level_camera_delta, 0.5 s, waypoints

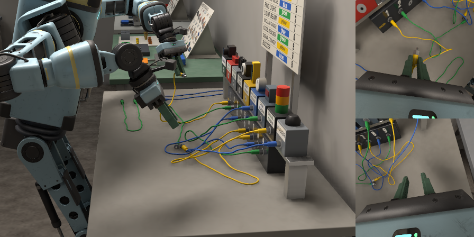R -13 457 1269, 55 83 4, 10 -1 -100, 33. L 9 494 1925, 34 84 -41, -77 0 -64, 13. Base. Camera 649, 0 33 94, 100 0 0

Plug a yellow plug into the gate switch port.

R500500500 L564500506500406501487 B500500500
